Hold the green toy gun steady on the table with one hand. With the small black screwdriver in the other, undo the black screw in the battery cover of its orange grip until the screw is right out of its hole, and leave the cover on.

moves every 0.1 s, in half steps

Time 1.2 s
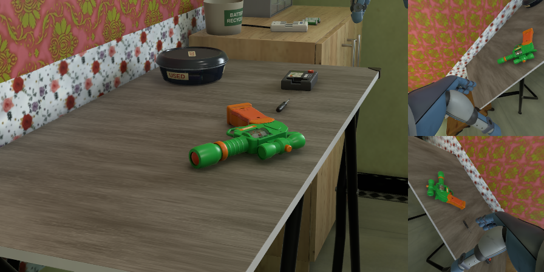C519 R585549591500600500402500520081t513490603i518589604m503590605r489590602e667456551 L561535474500600500598500480081t513510603i518411604m503411605r489410602e659455477

R502498500 L502498500
hold
Ri501500500r500491501
Rm501500500r500464495
Ri502500500m502500500r502446473
Rr502455456
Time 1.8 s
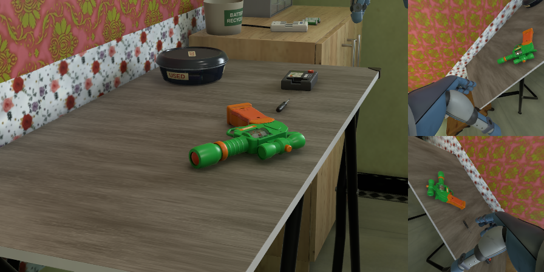C519 R585549591500600500402500520081t513490603i519589604m504590605r489556598e667456551 L561535474500600500598500480081t513510603i518411604m503411605r489410602e659455477

Rr502478459
Rr501496477
hold
Rr500500497
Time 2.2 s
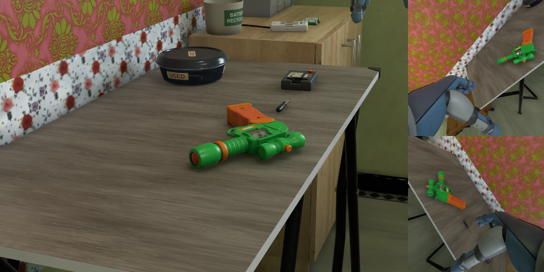C519 R585549591500600500402500520081t513489603i520589604m505590605r492534557e667456551 L561535474500600500598500480081t513510603i518411604m503411605r489410602e659455477

Lt506497501i500497499m500499500
Lt531478501i501492497m500492499r500497499
Lt549452489i503479488m500481496r499489496
Lt544430472i504473481m500470487r497477487
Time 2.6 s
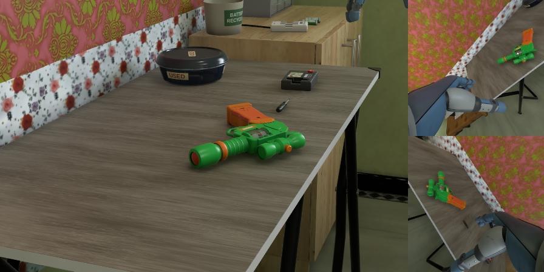C519 R585549591500600500402500520081t513489603i520589604m505590605r491534556e667456551 L561535475500600500598500480072t551483602i519399598m503398604r489403600e659455477

Lt512423460i504476481m500470483r496474483
Lt491444467i502485486m500483489
Lt483468481i501495494m500491492
Lt488488493i500498497m500496495r499495495
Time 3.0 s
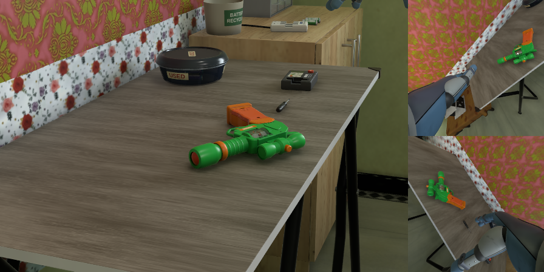C519 R585549591500600500402500520081t513489603i520589604m505590605r491534556e667456551 L561535475500600500598500480026t553416564i522381583m503374589r485381584e659455477

Rt500501500i500499500m500499500 Lt493495498i500500499
R492504505t500512501i500485501m500488500 L497504508502504502500t495497499i500500499r500498498
R477512512502502500500 L488514523502510504500
R461520521502504500500t500515501i500487500m500488500 L477524540505516508500t498499500i500500499
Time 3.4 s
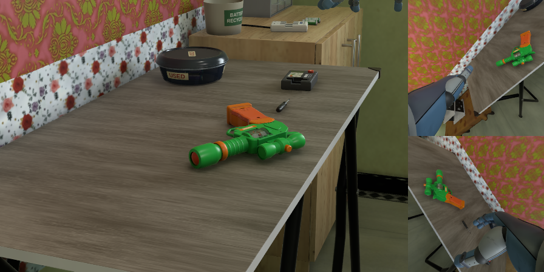C519 R582551593501600501402500521065t513500604i520576605m505579605r491534556e664456553 L558537478498600501597502475023t547413562i522383586m503372585r485378582e657455477

R450526526502506500500t500512500i500489500m500488500 L470532552507520510500
R440536532502506500500t500513500i500488500m500488500 L462540563507524512500i501496496
R432544535504506500500t500513500i500488500m500488500 L457546571509528511500
R428550535504508500500t500510500i500495500m500489500 L455546573511530513500
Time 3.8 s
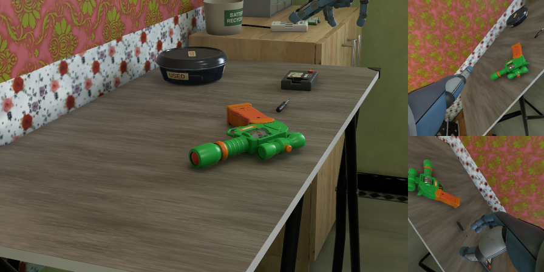C519 R567560600501600503403501525037t513514605i520563605m505566605r491534556e650461563 L549547493491599509590511457024t547413562i522381584m503372585r485378582e644457478

R428554535504508500500t500503500i500496500m500495500 L453546576511530513500t501500500i500498497
R432558533504508500500t500503500m500496500 L453546576509530515500i500499499
R434562531504510500500t500504499i500496499m500498499 L453548576509530515500
R440566528504510500500t501514497i499492499m500493498r500500498 L453548576511530513500t499500500i500500499
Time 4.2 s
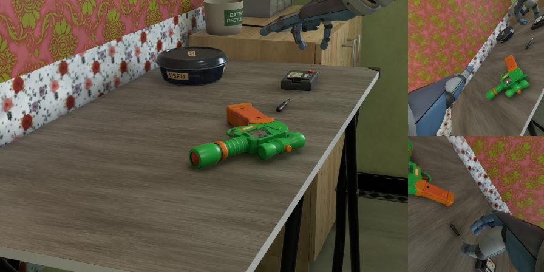C519 R552574607503600505405501532028t513519604i520559605m505560605r491534555e632470570 L538558510485597519576524440024t548413562i522380583m503372585r485378582e625463479

R450566524504508500500t500505499i500497499m500497499r500500499 L453548576511530513500i500499499
R459562517504508500500t501511497i500495499m500494498r500500498 L455544571509530513500i500499498
R467558512504508502500t499493502i501504501m500503501r500500501 L459540565509528513500
R474554508504506502500 L462538559509524511500i500499498
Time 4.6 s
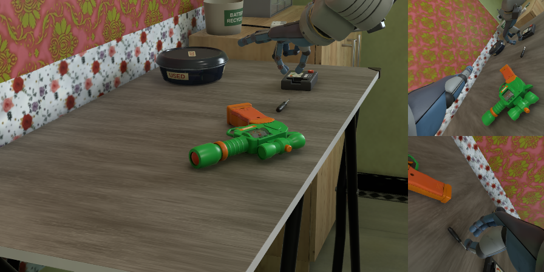C519 R543588611503600508407500537019t513525603i520556605m505557604r491534554e618481574 L528568526481594529559535427024t547413562i522381583m503372585r485378582e607474481

R480548507502502500500 L468534552507520510500i500499498
R484538505 L473528544505518508500
R492532503 L479522538505514508500
R496520500 L482516529504510506500
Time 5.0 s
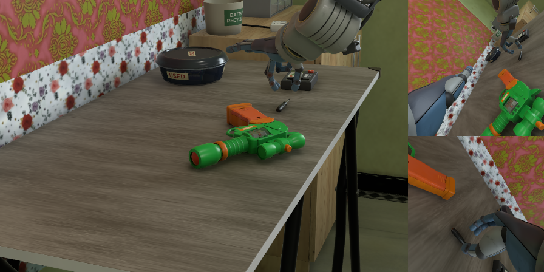C519 R540597612504600508407500538028t512519605i520559605m505560605r491534555e613489577 L522574536480591535547541422024t547413562i522381584m503372585r485378582e597483483

L487512521504510504500
L493508513
R502498500
L502498500500500502500
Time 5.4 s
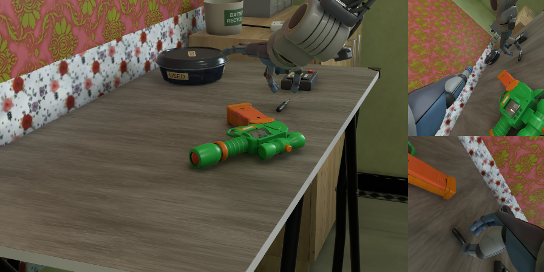C519 R540597612503600508407500538028t512519605i520559606m505560605r491534555e612489578 L520576538480591537544542421024t547413562i522381584m503372585r485378582e593487484

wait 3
L502498500
hold
R504496500 L502496500
hold
L502496500
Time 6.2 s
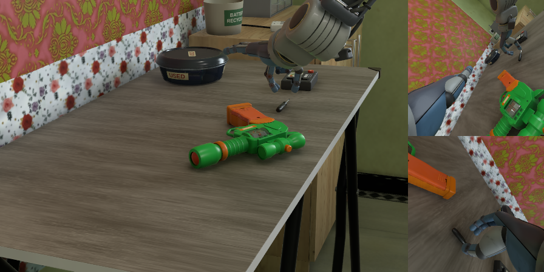C519 R540597612503600508407500538028t512519605i520559606m505560605r491534555e613489578 L520576538479591537544543421024t547413562i522381584m503372585r485378582e594487484

hold
hold
R500514502
R496532506500498500500
R496536506500496500500
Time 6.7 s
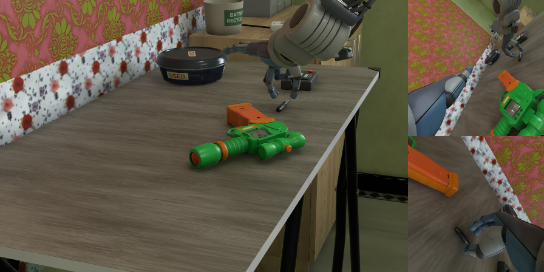C519 R539602613504600508407500537028t512519605i520559606m505560605r491534555e612492580 L520576538479591537543543421024t547413562i522381584m503372585r485378582e594487484

R498532504
R500526502500498502500
R502520500
R502508500
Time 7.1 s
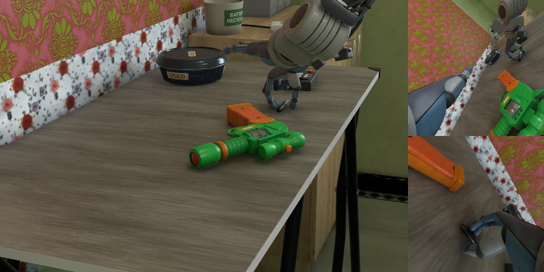C519 R539607614503600508406500535028t512519605i520559605m505560605r491534555e611496586 L520576538479590537544543421024t547413562i522381583m503372585r485378582e594486484

hold
Ri500501500
hold
Rt500508500i500495500m500496500
Rt501507500
R502498500m500495500
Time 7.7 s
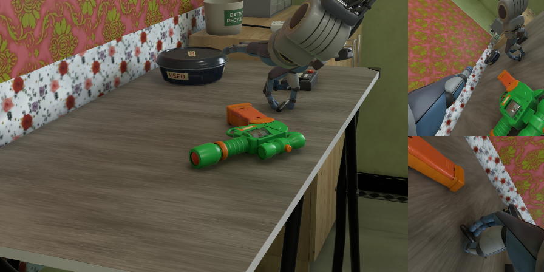C519 R539607614503600508406499535021t512523605i520557606m505557605r491534555e611497586 L520576538479590537544543421024t547413562i522381583m503372585r485378582e594487484

R502498500t501507499i500494499m500495500
Ri500494500
Rt500505500m500495500
Rt500504500i500496500m500495500
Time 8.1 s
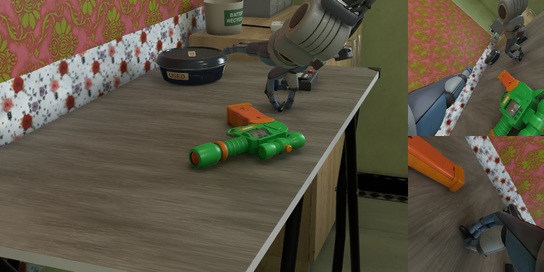C519 R539607614503600508406500535010t513529605i520551606m505552605r491534555e611497586 L520576538479591537544543421024t547413562i522380583m503372585r485378582e594487484

Rt500499500i499500500m500495500
Rt500503498i499497499m500499499
Rt501509496i499495498m500498498r500500499
Rt501515495i499493498m500497498r500500497
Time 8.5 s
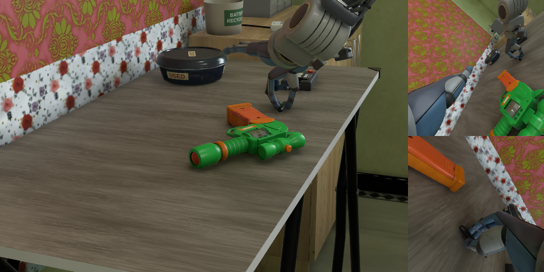C519 R539607614503600508406500535008t513529604i520549605m505551605r491534555e611497586 L520576538479591537544543421024t547413562i522380583m503372585r485378582e594487484

Rt501515495m500495497
Ri499493498
Rt502513496r500500498
R502496500i499492497m499494498r500500498
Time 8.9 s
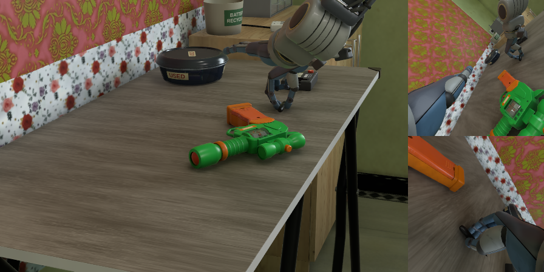C519 R539607614503600508406500535007t513531604i520550606m506551604r491534552e611496586 L520576538479590537544543421024t547413562i522380582m503372585r485378582e594486484

R502484498r500500498
R500470496
R497454492498498500500r500501498
R497446490494498500500 Li500499498
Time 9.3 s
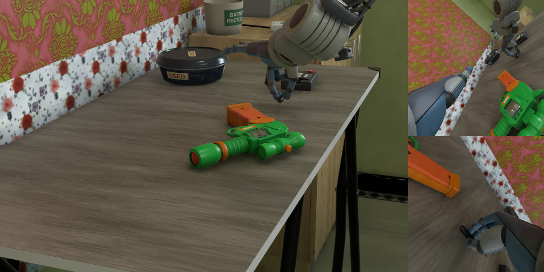C519 R539600612503600507406500535007t513530604i520549605m505550605r491534550e612493582 L520576538479590537544543421025t547413562i522380582m503372585r485378582e594486484

R497448488482498503500
R495456486470496506500r500501498
R495460484467496508500
R493462482467496508500e531500540
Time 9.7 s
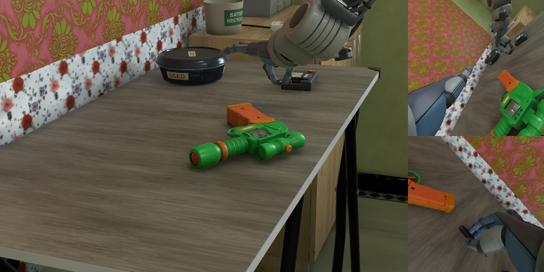C519 R537590608498599486405503532007t513530604i520549605m505550605r491536548e619489587 L520576538479590537544543421024t547413562i522381584m503372585r485378582e594487484

R493466480467496508500e525504534
R490468477465496509500e521508535
R490472475465496509500e517512535
R490474473467496508500e514516533
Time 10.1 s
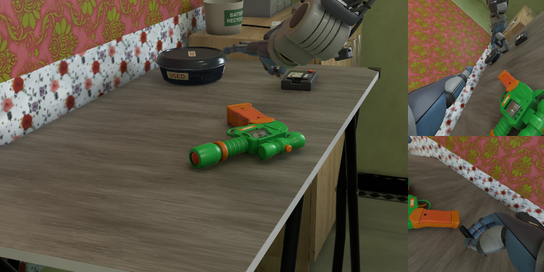C519 R534584602493592460404505528007t513530604i520549605m505550605r491536547e623490594 L520575538479590537543543421024t547413562i522381584m503372585r485378582e594486484

R490476471467496510500e510520531
R490478471465496511500
R488482469465494509500
R488484469467494508500
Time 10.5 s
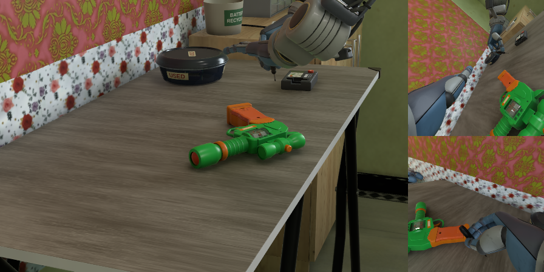C519 R531579595489577438403505523007t513530604i520549605m505550605r491536547e625495601 L520576538479590537543543421024t547413562i522381584m503372585r485378582e594486484

R488486467467496508500
R490490469467496508500
R488492467467496508500
R488494467467496508500 L502498502
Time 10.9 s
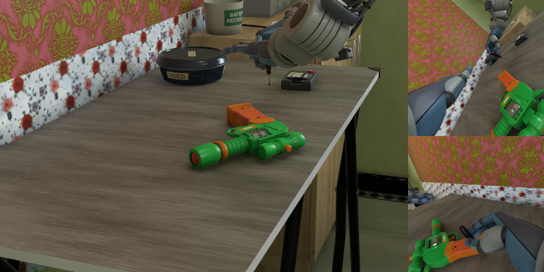C519 R529577588487561422402504519007t513530604i520549605m505550605r491536547e625502607 L520576538479591537544543421024t547413562i522381583m503372585r485378582e594486484

R490498467465496509500 L501500520
R490500469465496509500 L499500542
R490502471467496508500 L498502562
R490506471467496508500 L499504572
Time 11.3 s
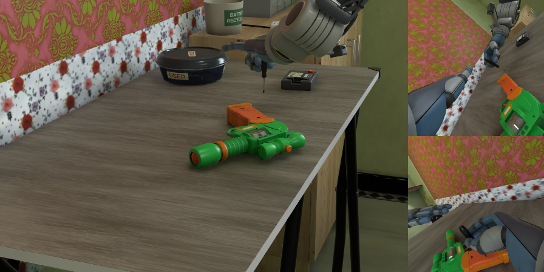C519 R526576580487535407401503515007t513530604i520549605m505550605r491536547e624514612 L520576549480591537543542421024t547413562i522381583m503372585r485378582e593488488

R490508471467496508500 L499508574
R492510472469496508500 L501508568
R494514472476496506500 L504510558
R494516472484498503500 L503508548
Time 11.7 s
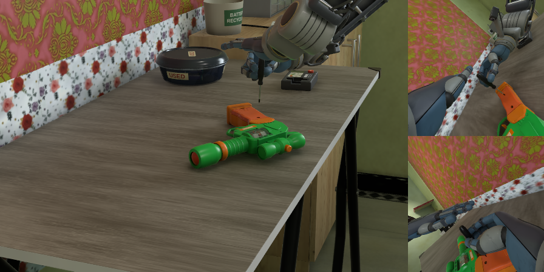C519 R524579574489514402401500511007t513530604i520549605m505550605r491536547e621527615 L520579563480591537544542421024t547413562i522381583m503372585r485378582e591492496

R494516476 L505508536
R497514484498500502500 L506508526
R499508492 L503504512
R502502496
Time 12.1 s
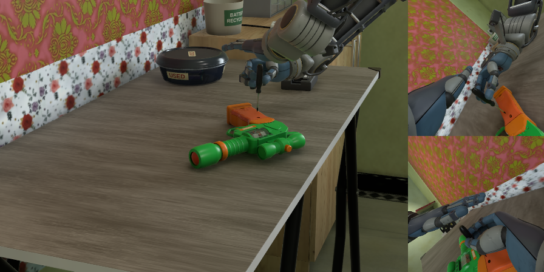C519 R523582571489512401401500511007t513530604i520549605m505550605r491536547e620531615 L520580568479591537544543421024t547413562i522380583m503372585r485378582e590494499

Li500499498
hold
hold
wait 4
R500506502497500492500 L503510508
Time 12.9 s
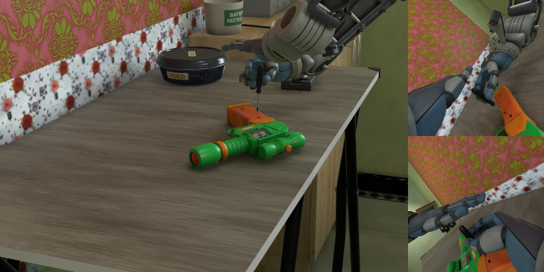C519 R523582571489512401401500511007t513530604i520549605m505550605r491536547e620531615 L520580568479591537544543421024t547413562i522381584m503372585r485378582e590494499

R498512502495500488500 L505522516
R498512500497500492500 L505528518
R500510500 L505526516
R502506500 L505526512
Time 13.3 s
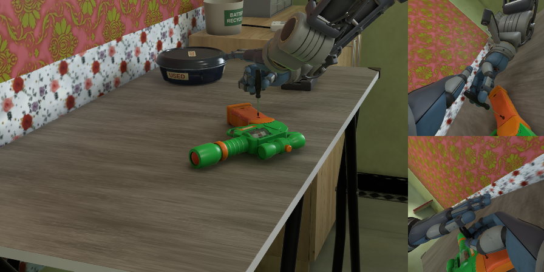C519 R522584571489511401401506511007t513530604i520549605m505550605r491536547e618532614 L521586571480591537544542421024t547413562i522381584m503372585r485378582e589498502

R502504498t503513496i498491497r500501499 L502520506
L502510502
hold
L502498500
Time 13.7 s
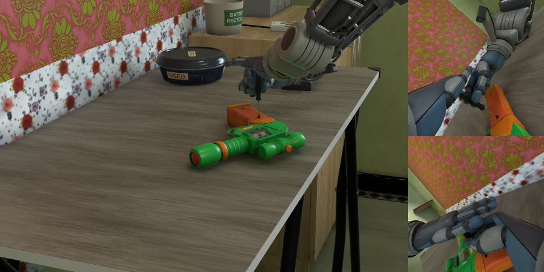C519 R522585571489511401401506511007t513530604i520549605m505550605r491537546e618533614 L521589572479591537544542421024t547413562i522381584m503372585r485378582e588500503

R502498500
hold
L500506500
L500516500
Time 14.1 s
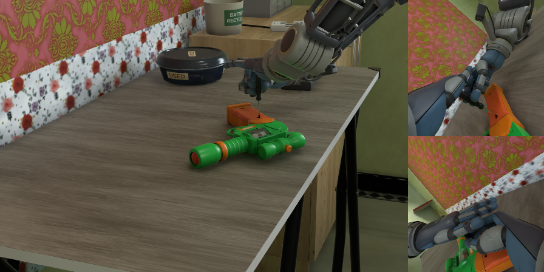C519 R522585571489511401401506511007t513530605i520549605m505550605r491537546e618533614 L521591573479591537544543421024t547413562i522381584m503372585r485378582e587501503

L500520498
L502518498
L502512498
hold
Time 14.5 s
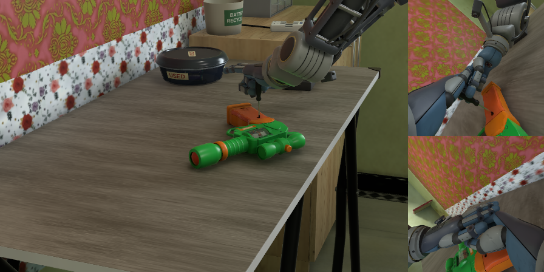C519 R522586571489510401401506511007t514530605i520549606m505550605r491537546e618533614 L521593573479590538543543421025t547413562i522379581m503372585r485378582e586503504

Li500503502
Li501500499
Rt501510496i499493497m500496498 Li501503502
Rt500503499i500498499m500499499 Li501500498
Rt500499500i500501500m500501500 Li501500498
Rt500497500i500503500m500503500 Li501500498
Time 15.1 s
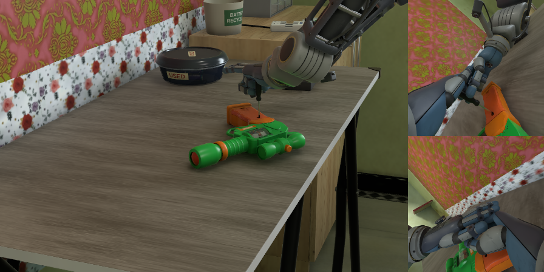C519 R522586571489510401401506511009t513528605i520550606m505551605r491537546e618533614 L521593573479590538543544421025t547413562i522379581m503372585r485378582e586503504

Rt500495500i500505500m500505500 Li501503501
Rt500488500i500512500m500511500r500499504 Li501501498
Rt500490500i500513500m500508501 Li501502499
Rt500494500i499511499r500497506 Li501499496
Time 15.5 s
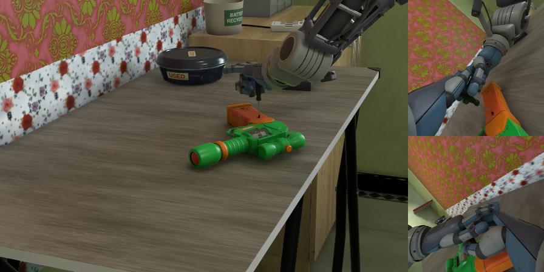C519 R522585571489510401401506511030t513519605i520562605m505560605r491536550e618533614 L521593573479590538543543421024t547413562i522381580m503372585r485378582e586503504

Ri499507499m500501500r500498506 Li501496494
Ri500503499r500499504 Li501499499
Ri500499500r500500503 Li500500502
Ri501495501 Li499501504
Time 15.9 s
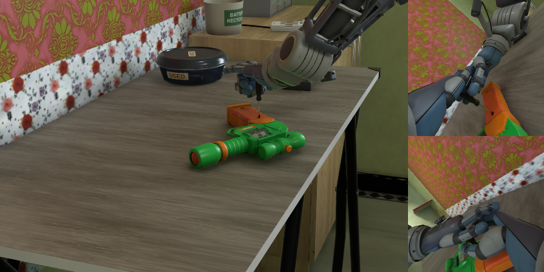C519 R522585571489511401401506511032t513518605i520565605m505561605r491534555e618533614 L521593573479590537543543421025t547413562i523379579m503372585r485378582e586503504

Li499501503
hold
R502498502t500497500i500501500m500503500
R503496514 Li500499500
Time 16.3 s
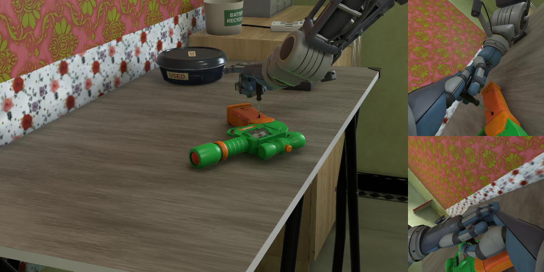C519 R522585572489511401401506511032t513517605i520562605m505562605r491534555e618533614 L521593573479590537543543421025t547413562i522379580m503372585r485378582e586503504

R504494526
R504492530i500502500 Li500501501
R504492530 Li500501502
R506492532i500501500
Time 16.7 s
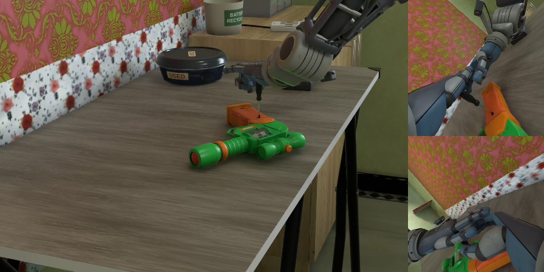C519 R523585579490511401401506511035t513515605i520563605m505563605r491534555e619533614 L521593573479590538543543421026t547413562i523376578m503372585r485378582e586503504

R504494532500500500500t500494500i500507500m500506500 Li500503504
R500498528t500482500i500521499m500517500 Li500505506
R496502524t500480500i499525498m500520500
R492506527506496502500i499522497 Li500504504
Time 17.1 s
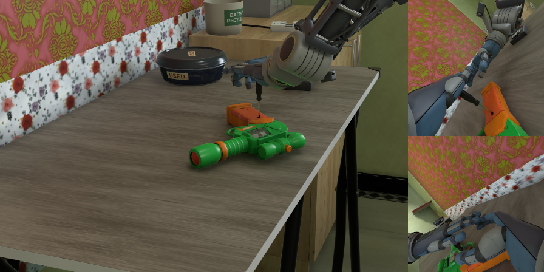C519 R522585585490511401401506511071t513499605i519585605m505580605r491534555e619534615 L521593573479590538543543421024t547413562i523381583m503372585r485378582e586503504

R488510529512494501500i500510498 Li500501501
R482516529516490503500i501498501 Li500499499
R480520527518488503500i501494502 Li500498498
R481524519518490503500
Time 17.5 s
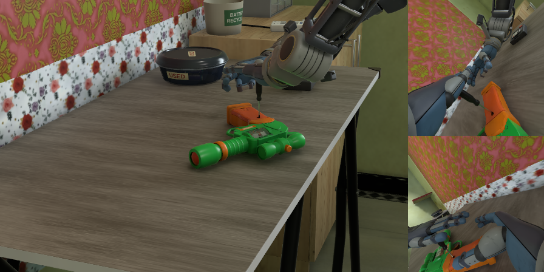C519 R519589592497523403400503504078t513494605i520586605m505584605r491534555e613541610 L521593573479590537543543421025t547413562i523380582m503372585r485378582e586503504

R483526511520490505500
R484528503520488505500
R486528495518488503500
R491528489518490503500
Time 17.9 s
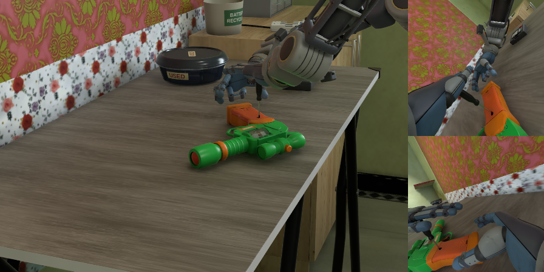C519 R515597592505537407400501495077t513494605i520585605m505584605r491534555e606551603 L521593573479590537543543421025t547413562i523380582m503372585r485378582e586503504

R495526484518490503500
R497524482514492503500
R499520480508496501500
R503516482
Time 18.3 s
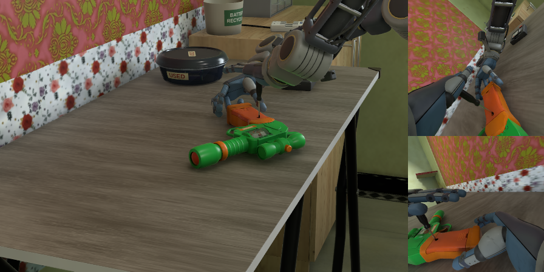C519 R514602588509545411400500490077t513494605i520585605m505584605r491534555e603555599 L521593573479590537543543421025t547413562i523380582m503372585r485378582e586503504

R503512484
R503508488
R501506490
hold
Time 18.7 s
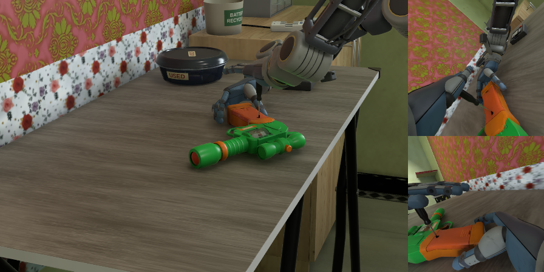C519 R515605586509545411400500490077t513494605i520585605m505584605r491534555e604554599 L521593573479590537543543421025t547413562i523380582m503372585r485378582e586503504

hold
hold
Rt500512500i500488500m500488500
hold
R504498500i500489500m500488500
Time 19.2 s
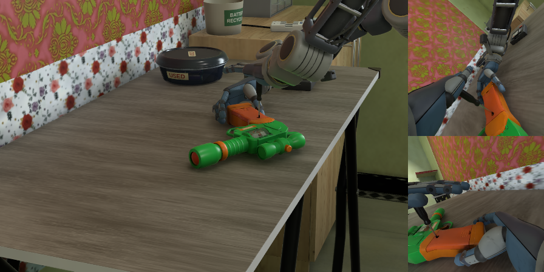C519 R515605586509545411400500491060t513503605i520576606m505576605r491534555e603554599 L521593573479590537543543421025t547413562i523380582m503372585r485378582e586503504

Rt500509499i500490500m500490500
Rt500504500i500495500m500495500
Rt500501500i500496500m500495500
Rt500505500i500499500m500499500
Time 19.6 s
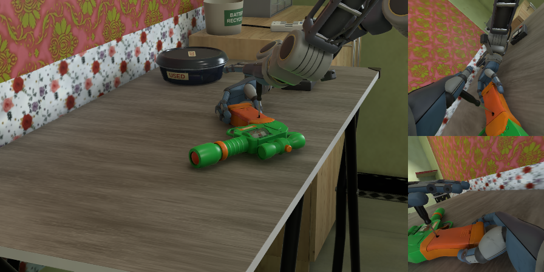C519 R515605586509545411400500491049t513507605i520569605m505569605r491534555e604553599 L521593573479590537543543421025t547413562i523380582m503372585r485378582e586503504

Rt501514499i500496500m500495499r500500498
R502498498t501522497i499493499m500492498
Rt501522497i499492499m500491498r500500497
Rt502523496i499491499m500489498
Rr500500498
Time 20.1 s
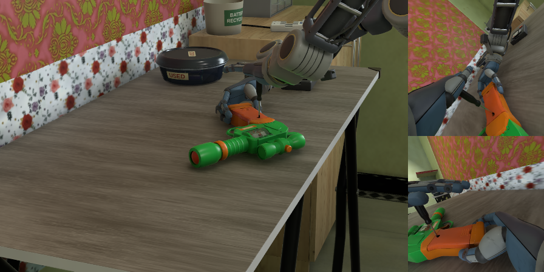C519 R515605586509545411400500490045t512509604i520567605m505568605r491534553e604553599 L521593573479590537543543421025t547413562i523380582m503372585r485378582e587502504

Rr500500498
R502498500r500500498
hold
Rr500501498
R504498498
